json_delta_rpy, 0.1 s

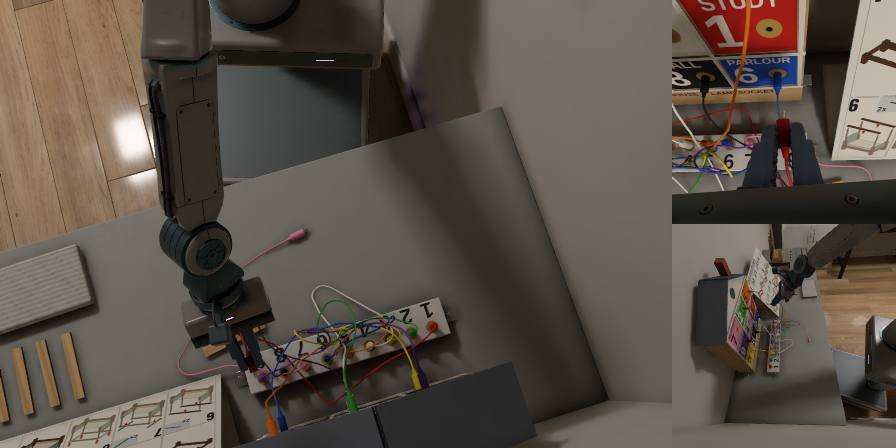R 688 37 204, 59 24 -77, 37 -93 0, 11. Camera 726 166 1309, -21 -1 -98, -3 100 -1

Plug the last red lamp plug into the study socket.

{"arm": {"position": {"x": 15.3, "y": 4.7, "z": 1.2}, "grip": 0.00}}
